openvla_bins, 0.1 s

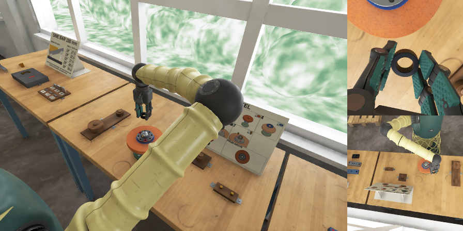R -154 -9 978, -5 78 62, -93 -27 25, 37. Base. Camera 760, 5 -79 -61

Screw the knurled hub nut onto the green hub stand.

131 136 111 129 107 112 1 128 128 128
